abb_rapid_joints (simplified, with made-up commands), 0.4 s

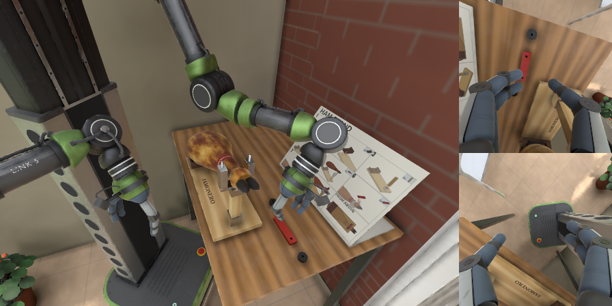R joints -76 -43 131 -39 -90 -105, 169 -157 164, -5 -19 -98, -100 4 4, 98, tips 0 -58 145, 12 57 147, -12 57 147. L joints -16 22 71 38 -107 73, 533 26 152, 0 -1 -100, -63 -77 1, 42, tips 0 30 146, 12 -29 147, -12 -29 147. Torso joints 750. Base. Camera 515 -387 646, -28 74 -61, 93 36 0
T_ROB_R: MoveAbsJ [-75.6,-43.0,131.4,-38.9,-89.8,-105.4], v10, fine, tool0;
T_ROB_R: g_MoveTo 98.1;
T_ROB_R: Set_thumb [0.0,-58.2,145.1];
T_ROB_R: Set_index [11.5,57.1,146.9];
T_ROB_R: Set_middle [-11.5,56.9,146.8];
T_ROB_L: MoveAbsJ [-15.5,21.5,70.8,38.4,-106.9,73.0], v10, fine, tool0;
T_ROB_L: g_MoveTo 41.5;
T_ROB_L: Set_thumb [0.0,29.7,145.5];
T_ROB_L: Set_index [11.5,-29.0,146.7];
T_ROB_L: Set_middle [-11.5,-28.9,146.7];
Set_torso [750.1];
Set_base [0.0,0.0,0.0];

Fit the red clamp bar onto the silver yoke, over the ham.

T_ROB_R: MoveAbsJ [-75.5,-42.9,131.4,-38.9,-89.8,-105.5], v40, fine, tool0;
T_ROB_R: g_MoveTo 98.0;
T_ROB_R: Set_thumb [0.0,-58.7,145.2];
T_ROB_R: Set_index [11.5,57.4,146.8];
T_ROB_R: Set_middle [-11.5,56.8,146.1];
T_ROB_L: MoveAbsJ [-15.5,21.5,70.9,38.4,-106.9,72.9], v150, fine, tool0;
T_ROB_L: g_MoveTo 42.1;
T_ROB_L: Set_thumb [0.0,30.0,146.0];
T_ROB_L: Set_index [11.5,-28.8,146.8];
T_ROB_L: Set_middle [-11.5,-29.3,146.8];
Set_base [8.3,7.2,-6.5];
